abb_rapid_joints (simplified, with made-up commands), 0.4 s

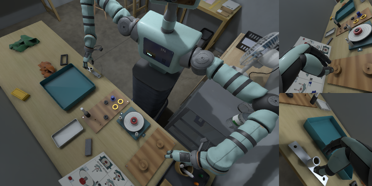R joints 33 121 -84 132 -21 -18 127, 280 -446 77, 0 0 -100, 100 9 0, 45, tips 13 11 104, 18 68 105, 4 68 105. L joints 72 94 -79 97 158 -50 -54, 486 344 197, 9 -15 -98, -50 85 -18, 9, tips 13 -28 105, 18 -50 106, 3 -50 105. Torso joints 259. Base. Camera 609 209 850, -41 -24 -88, -58 81 5
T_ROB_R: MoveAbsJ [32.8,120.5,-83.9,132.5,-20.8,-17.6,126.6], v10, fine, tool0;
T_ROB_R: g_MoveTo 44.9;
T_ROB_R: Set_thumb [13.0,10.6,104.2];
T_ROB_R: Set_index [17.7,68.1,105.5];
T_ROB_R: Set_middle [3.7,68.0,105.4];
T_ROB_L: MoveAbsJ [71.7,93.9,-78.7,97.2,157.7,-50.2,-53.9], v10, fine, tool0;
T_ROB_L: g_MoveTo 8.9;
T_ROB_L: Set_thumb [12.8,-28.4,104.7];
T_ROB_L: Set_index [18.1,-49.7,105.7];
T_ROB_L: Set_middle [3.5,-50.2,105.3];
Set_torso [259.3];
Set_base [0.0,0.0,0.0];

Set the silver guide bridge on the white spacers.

T_ROB_R: MoveAbsJ [32.2,114.4,-86.2,129.3,-23.2,-21.6,128.8], v80, fine, tool0;
T_ROB_R: g_MoveTo 16.7;
T_ROB_R: Set_thumb [13.0,22.3,104.3];
T_ROB_R: Set_index [17.7,53.9,105.6];
T_ROB_R: Set_middle [3.8,53.8,105.5];
T_ROB_L: g_MoveTo 9.1;
T_ROB_L: Set_thumb [12.5,-28.8,104.7];
T_ROB_L: Set_index [18.1,-49.8,105.7];
T_ROB_L: Set_middle [3.5,-50.3,105.3];
